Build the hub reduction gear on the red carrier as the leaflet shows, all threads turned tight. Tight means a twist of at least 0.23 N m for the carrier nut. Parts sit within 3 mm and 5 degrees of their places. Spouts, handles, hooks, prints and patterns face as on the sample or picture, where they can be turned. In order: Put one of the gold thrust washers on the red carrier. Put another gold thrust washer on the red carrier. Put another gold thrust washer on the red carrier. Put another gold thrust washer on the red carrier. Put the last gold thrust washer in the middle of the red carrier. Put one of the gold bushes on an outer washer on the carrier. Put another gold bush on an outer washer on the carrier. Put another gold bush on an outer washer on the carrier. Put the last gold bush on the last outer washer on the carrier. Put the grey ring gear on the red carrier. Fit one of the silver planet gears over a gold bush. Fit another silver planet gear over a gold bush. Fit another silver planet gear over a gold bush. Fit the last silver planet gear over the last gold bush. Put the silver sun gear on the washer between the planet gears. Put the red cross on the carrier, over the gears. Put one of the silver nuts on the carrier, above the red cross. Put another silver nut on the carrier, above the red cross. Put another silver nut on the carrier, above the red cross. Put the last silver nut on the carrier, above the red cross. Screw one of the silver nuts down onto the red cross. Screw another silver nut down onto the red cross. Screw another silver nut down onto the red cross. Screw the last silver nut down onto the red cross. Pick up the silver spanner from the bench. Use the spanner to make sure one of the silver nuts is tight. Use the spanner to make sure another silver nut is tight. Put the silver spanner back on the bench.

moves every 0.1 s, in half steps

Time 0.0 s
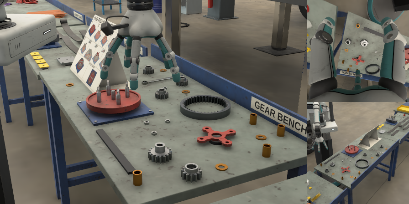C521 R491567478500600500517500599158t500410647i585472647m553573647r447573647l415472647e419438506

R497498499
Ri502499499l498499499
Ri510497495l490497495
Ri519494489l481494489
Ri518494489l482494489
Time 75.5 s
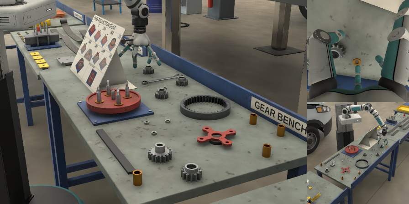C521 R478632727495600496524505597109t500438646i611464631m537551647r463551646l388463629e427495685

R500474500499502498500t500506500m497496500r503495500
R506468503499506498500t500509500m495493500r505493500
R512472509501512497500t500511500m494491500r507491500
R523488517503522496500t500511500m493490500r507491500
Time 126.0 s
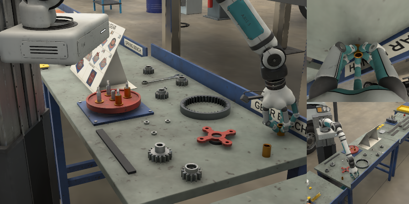C521 R599633541523597511588474540019t500483646i517495646m511514645r490514645l484495645e514498528

R476456506
R458450511
R443452517
R436462521
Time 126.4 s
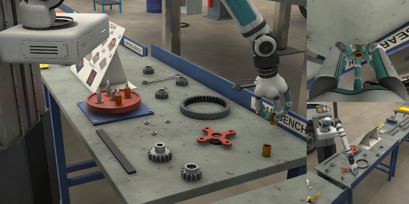C521 R593625543524597511588474540019t500483646i517495646m511514645r490514645l484495645e510486529

R438472520
R450482514
R466488509
R482494505
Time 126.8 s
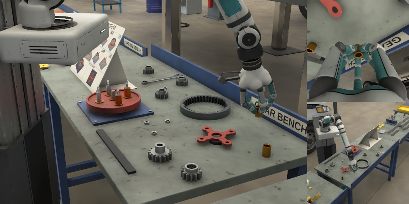C521 R582620548524597511588474540019t500483646i517495646m511514645r490514645l484495645e506477531

R493496499i485504491r510489492l512504493
R496498497
hold
hold
B499496500
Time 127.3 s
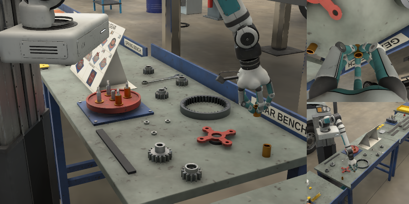C521 R580620548524597511588474540019t500483646i517495646m511514645r490514645l484495645e505477532

B496484500
B493469500
B490456500
B488450499
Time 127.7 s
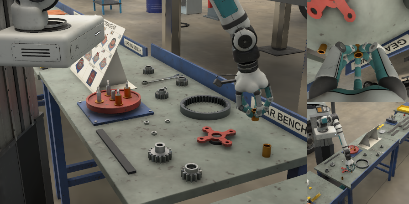C521 R576619537523597511588474540019t500483646i517495646m511514645r490514645l484495645e501477520

B488451499
B491459500
B494473500
B498489500
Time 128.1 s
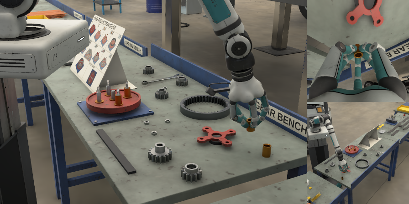C521 R569619519524597511588474540019t500483646i517495646m511514645r490514645l484495645e494477504

hold
hold
hold
hold
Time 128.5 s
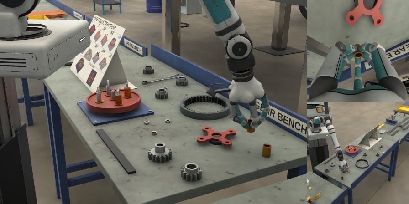C521 R569620521523597511588474540019t500483646i517495646m511514645r490514645l484495645e494477504

Ri484503491
hold
hold
hold
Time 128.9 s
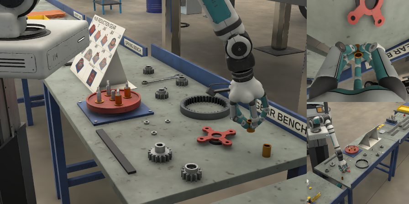C521 R569619520524597511588474540019t500482646i517494646m511514645r490514645l484495645e494477503

R486496508
R471492518
R450488534500496500500
R434488550498490501500
